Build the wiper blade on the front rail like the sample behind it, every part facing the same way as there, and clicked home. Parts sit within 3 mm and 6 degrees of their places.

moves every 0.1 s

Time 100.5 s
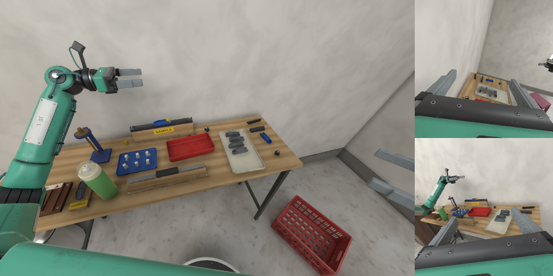C544 R593563298430507571571507570110e626632201 L445550380593507536536493407110e371602290

R500499499 L500499499
B501500505
B503500518
R500500499 B506500535
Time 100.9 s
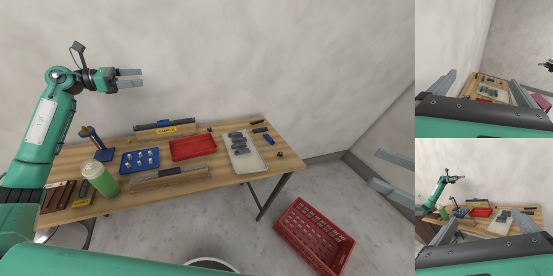C544 R592563298430507571571507570110e626632199 L445550381593507536536493407110e372602291

B509500550
B512501561
B513501568
B513501570
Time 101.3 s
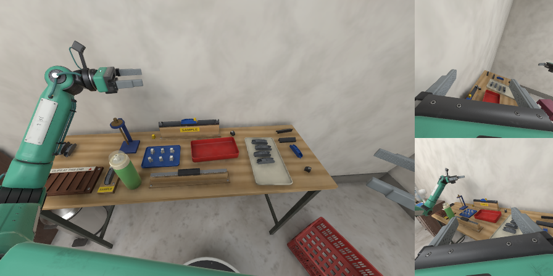C544 R593564298430507571571507570110e626632197 L445551381593507536536493407110e373602292

B512501567
B510501558
B507500544
B505500528
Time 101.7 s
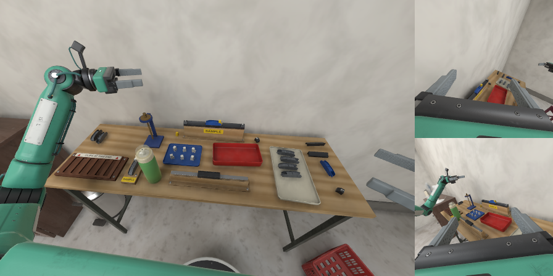C544 R593563298430507571571507570110e626632199 L445551380593507536536493407110e372602290

hold
hold
hold
hold
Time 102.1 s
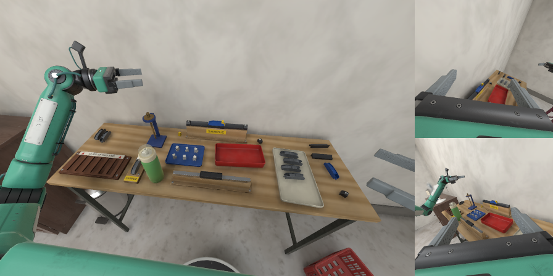C544 R593563298430507571571507570110e626632201 L445550380593507536536493407110e371602290

hold
hold
R500497499 L500496499
R500491499e501491500 L500490498e501491501
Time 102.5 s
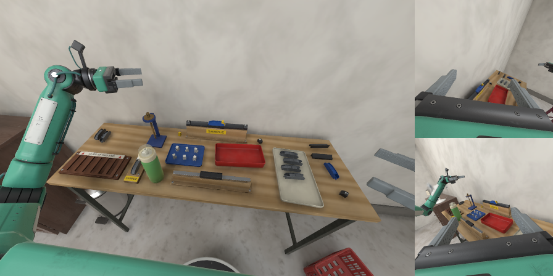C544 R593563298430507571571507570110e626632201 L445550380593507536536493407110e371602290

R500483499e500483500 L500483498e501483500
R500476498e501477501 L500476498e500477501
R500473498e504476503 L500473499e500476503
R500474499e505476503 L500473499e501476503
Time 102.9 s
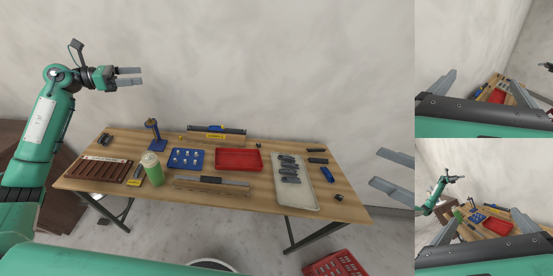C544 R593562298430507571571507570110e627633201 L445549380593507536536493407110e371602290

R500477499e502478501 L500477499e501479501
R500479499e500479500 L500479499e501480500
R500479498e500479500 L500479499e501479500
R500479499e500479500 L500479499e501479501
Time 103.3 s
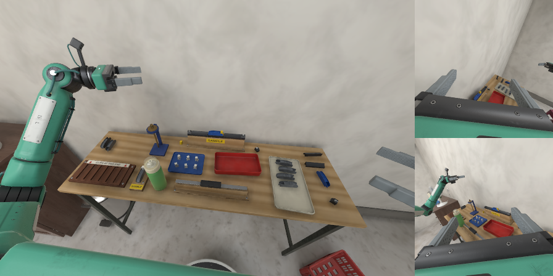C544 R593562298430507571571507570110e628632201 L445548380593507536536493407110e371602290

R500478499e500479501 L500478499e501479500
R500479499e499479500 L500479499e501479500
R500483498e496481498 L500482498e501481499
R500489498e495487497 L500489498e501487498
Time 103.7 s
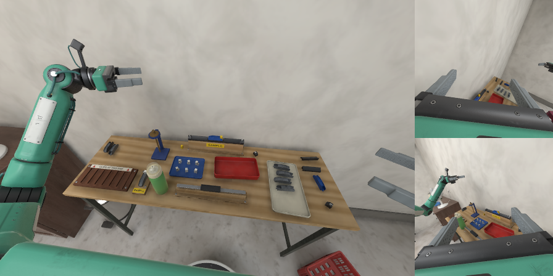C544 R593563298430507571571507570110e627633201 L445550380593507536536493407110e371603290

R500496499
hold
hold
hold
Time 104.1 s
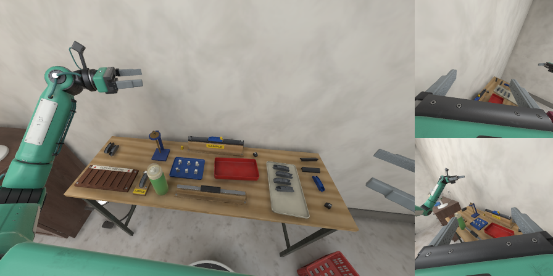C544 R593564298430507571571507570110e626632201 L445551380593507536536493407110e371602289

hold
R511519508496505496460
R523541518491511491460
R530554523488514489460
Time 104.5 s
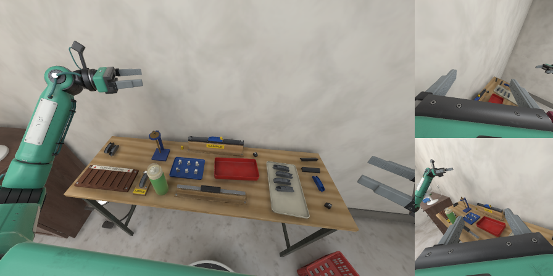C544 R598574304438518576578506562074e625632197 L445550380593507536536493407110e371602290

R532556524487514489460
R533558524487515490471
R533558523486516490500
R533557523485516491500
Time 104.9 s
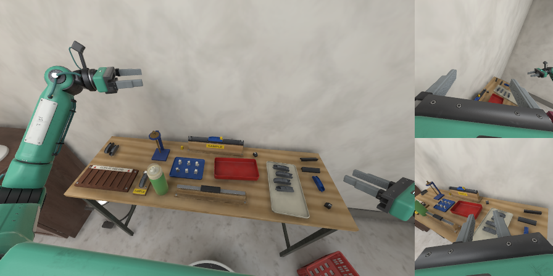C544 R612598314459540582590504543038e626629192 L445550380593507536536493407110e371602290

R533557523484515491500
R533557523484516492500
R532556522484516494500
R532556521484516495500
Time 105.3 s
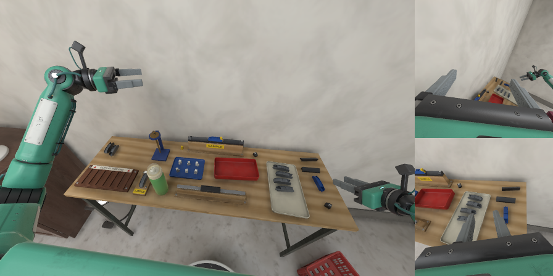C544 R625622325481561577598502522038e631626196 L445550380593507536536493407110e371602290

R532555520484516495500
R529549518485515496500
R523540515487512498500
R514523508492507499500
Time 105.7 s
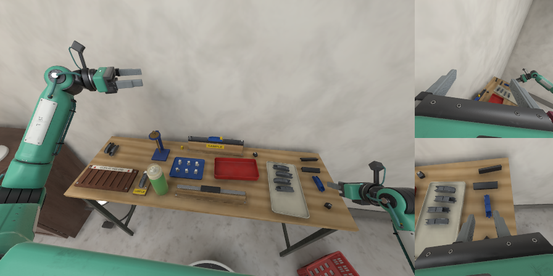C544 R636642332498576565600500503038e634627206 L445550380593507536536493407110e371602289

R505507502
hold
hold
hold
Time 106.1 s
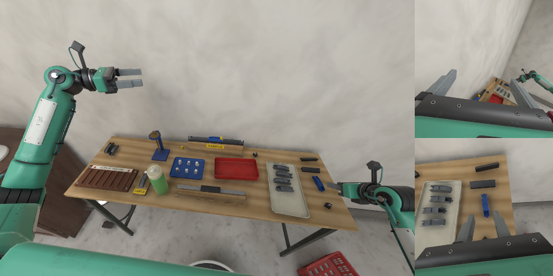C544 R636642333499577564600500502038e635627208 L445550380593507536536493407110e371602289

hold
hold
R500498499
hold
hold
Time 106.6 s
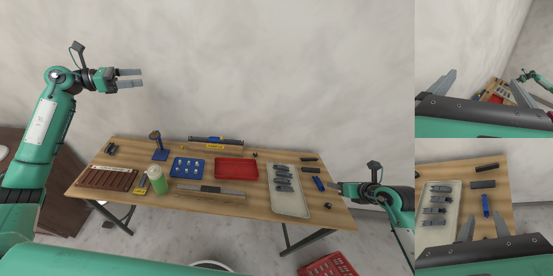C544 R636642333499577564600500502038e635627208 L445550380593507536536493407110e371602289

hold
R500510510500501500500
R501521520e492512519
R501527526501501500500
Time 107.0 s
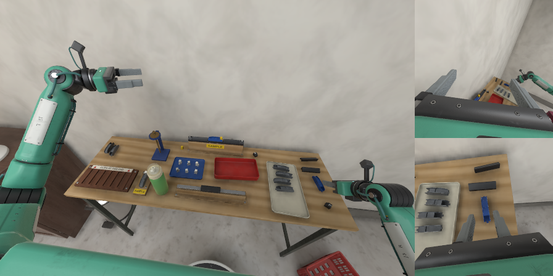C544 R636648338499577564600500501038e633629211 L445550380593507536536493407110e371602290

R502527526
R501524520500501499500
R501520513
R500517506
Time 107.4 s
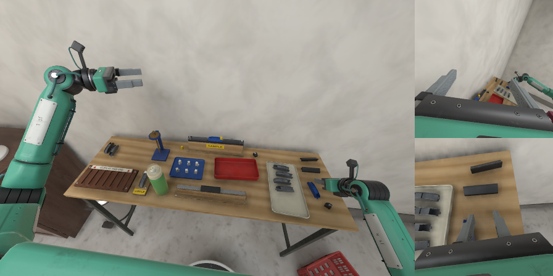C544 R637658346501577564600499500038e630633219 L445550380593507536536493407110e371602289

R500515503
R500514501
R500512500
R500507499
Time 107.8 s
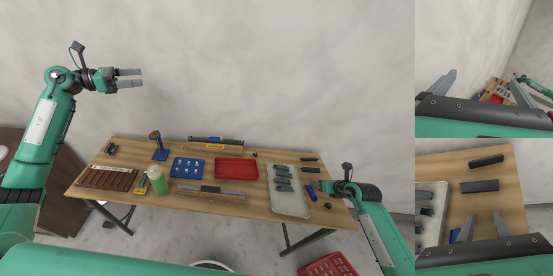C544 R637663347501576565600499500038e628634219 L445550380593507536536493407110e371602289

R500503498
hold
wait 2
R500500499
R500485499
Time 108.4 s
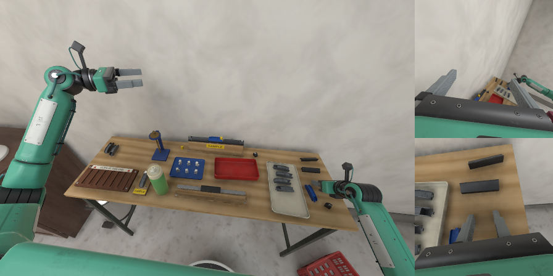C544 R637663347500576565600500500038e628634219 L445550380593507536536493407110e371602289

R500466500500497500500
R502452506500486500500e527478513
R503452512500473500500e536468522
R504460516500465501500e535466530
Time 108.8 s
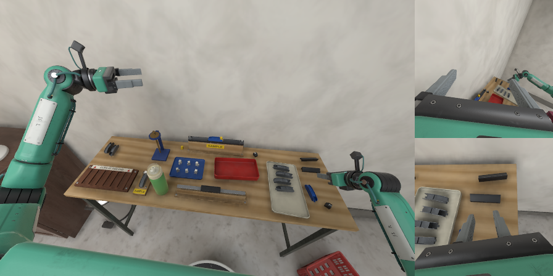C544 R637647350488577563598499519038e638626224 L445550380593507536536493407110e371602290

R505472517500463501500e526470536
R506482518500462501500e516476544
R507488518500462500500e509480552
R507495518501462500500e502483558
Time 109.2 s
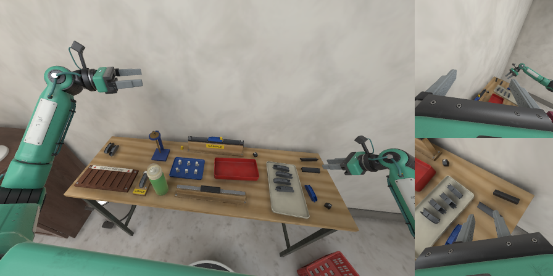C544 R639639357457577548575500567038e645616241 L445550380593507536536493407110e371602289

R507500516501462500500e496482562
R506507513500462500500e491480564
R505513510500464500500
R502518504500471500500
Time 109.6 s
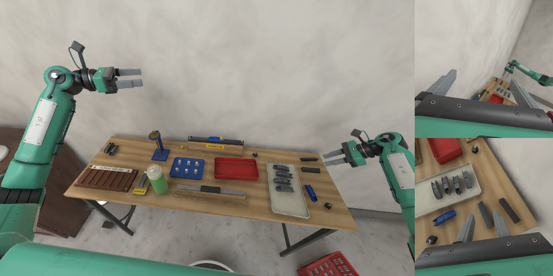C544 R642641363439577519530500595038e642608266 L445550380593507536536493407110e371602289

R501518499500479500500
R500512497500489499500
R500504498501496499500
hold
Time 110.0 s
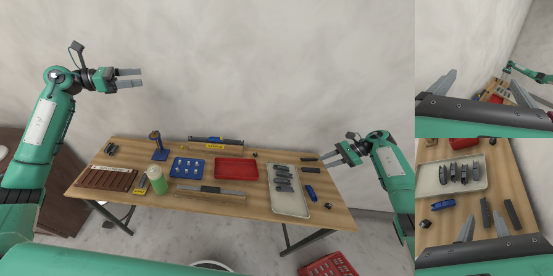C544 R643647363436577507510500599038e639604274 L445550380593507536536493407110e371602289

hold
R489510500500500500500
R478521501
R472528501
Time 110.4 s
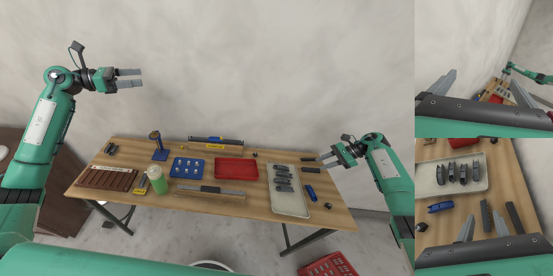C544 R638651364436577507510499600038e638607273 L445550380593507536536493407110e371602289

R474527501499499500500
R481523500
R488518500
R495515499
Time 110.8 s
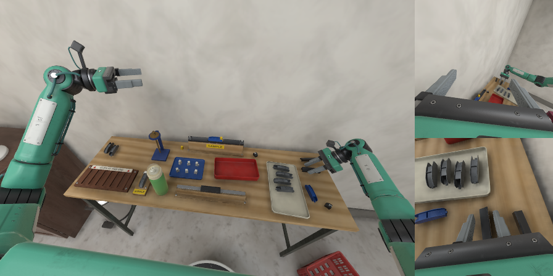C544 R630661364436577505509501600038e634612273 L445550380593507536536493407110e371602289

R497513499
R499508499
R499509498
hold
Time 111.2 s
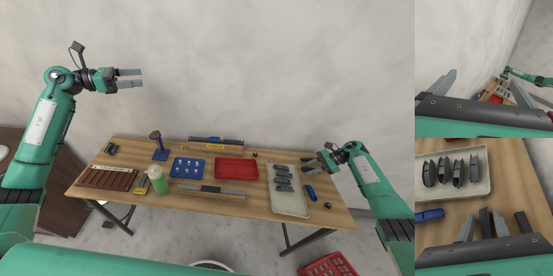C544 R630663365436576506509499600038e634612275 L445550380593507536536493407110e371602290

hold
R499509498499500500463
hold
R498509498499500499500
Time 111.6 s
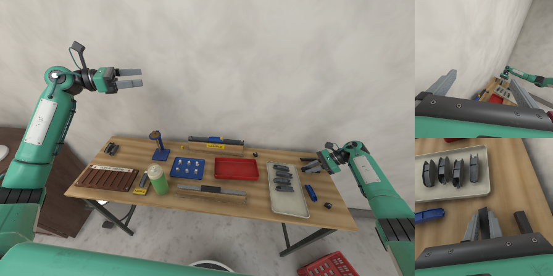C544 R630663365435576506509499600019e634612275 L445550380593507536536493407110e372602290

R498509498
R498506498
R496491498
R492473496e505502491
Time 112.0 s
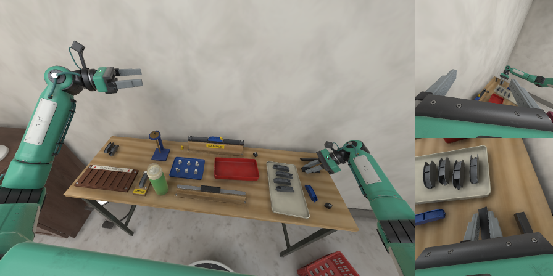C544 R629661364436577506509500600019e634612273 L445550380593507536536493407110e371602289

R477459490e507506482
R462459482
R451464478
R448470477
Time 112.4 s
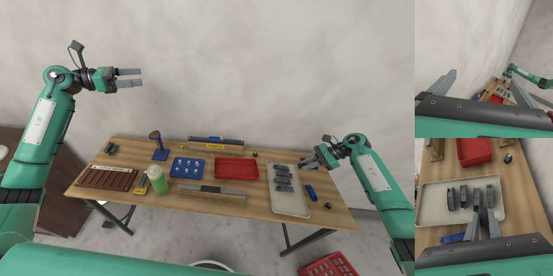C544 R613645357437577506509500600019e638615263 L445550380593507536536493407110e371602289

R445477476e497514480
R443482476
R442487475
R442491475500501501500
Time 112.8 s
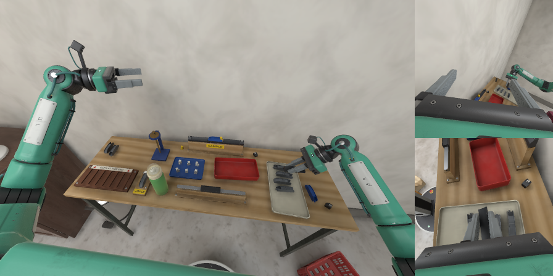C544 R590639347437577506509500600019e637621255 L445550380593507535536493407110e371602289

R441496474e487517489
R441498474e484518492
R441499474e483517494
R441499475e483516497
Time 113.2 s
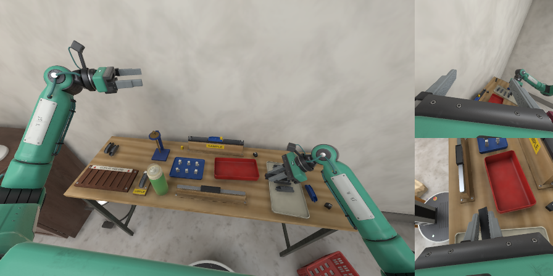C544 R566638336436577506510500599019e632628250 L445550380593507535536493407110e371602289

R441499474e481517499
R442499474e479517501
R444503475e476517501
R448507477e475517500
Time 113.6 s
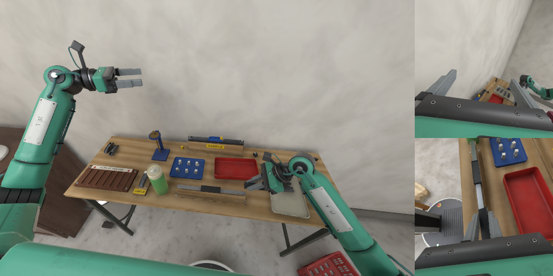C544 R542639325436577506510500600019e623635249 L445550380593507536536493407110e371602289

R463513483
R479517490
R493513495
hold
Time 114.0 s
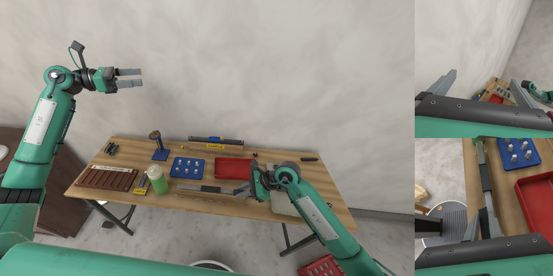C544 R534645322436576506510500600019e618639247 L445550380593507536536493407110e371602289

hold
hold
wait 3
R502499499
hold
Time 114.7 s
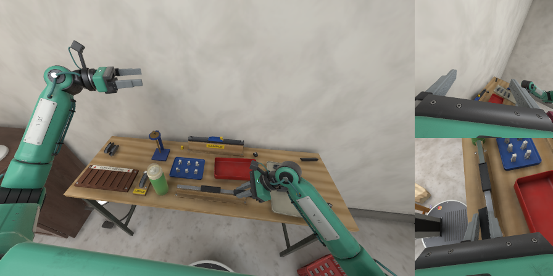C544 R534645322436577506510500599019e618639247 L445550380593507536536493407110e371602289

hold
hold
R490503507
R481508514
R484512512
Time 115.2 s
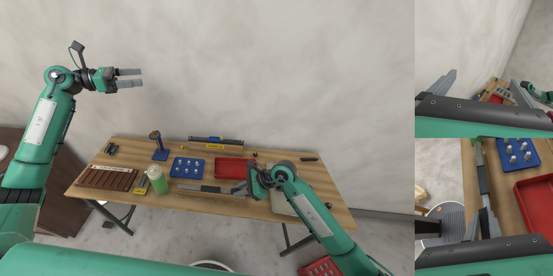C544 R530646325436576506510500600019e615640250 L445550380593507536536493407110e371602289

R493513505
R499508500
R501503498
hold
